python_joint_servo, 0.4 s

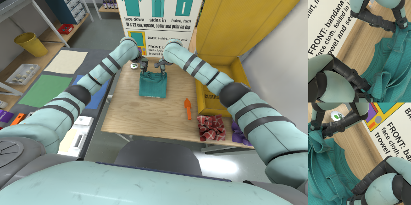R joints 68 16 -50 68 67 -87 59, 587 17 887, -14 -5 -99, 92 37 -15, 1, tips 11 29 106, 14 41 105, 4 43 106. L joints 53 30 -33 83 70 -94 47, 586 132 886, -14 5 -99, -92 37 15, 0, tips 13 -29 105, 20 -40 105, 3 -42 105. Torso joints 258. Base. Head 7 55. Camera 120 9 1365, 47 7 -88, 12 -99 -1
right.servo_j([1.194, 0.287, -0.869, 1.187, 1.164, -1.518, 1.027])
right.gripper.move(0.001)
right.move_thumb(0.011, 0.029, 0.106)
right.move_index(0.014, 0.041, 0.105)
right.move_middle(0.004, 0.043, 0.106)
left.servo_j([0.929, 0.531, -0.577, 1.447, 1.218, -1.638, 0.817])
left.gripper.move(0.000)
left.move_thumb(0.013, -0.029, 0.105)
left.move_index(0.020, -0.040, 0.105)
left.move_middle(0.003, -0.042, 0.105)
torso.move(0.258)
base.move(0.000, 0.000, 0.000)
head.move(0.116, 0.968)

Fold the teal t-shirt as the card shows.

right.servo_j([1.207, 0.207, -0.883, 0.942, 1.092, -1.320, 0.857])
right.gripper.move(0.000)
right.move_thumb(0.013, 0.047, 0.100)
right.move_index(0.016, 0.031, 0.101)
right.move_middle(0.004, 0.038, 0.103)
left.servo_j([0.944, 0.468, -0.596, 1.249, 1.128, -1.465, 0.666])
left.move_thumb(0.014, -0.046, 0.099)
left.move_index(0.017, -0.032, 0.101)
left.move_middle(0.004, -0.037, 0.103)
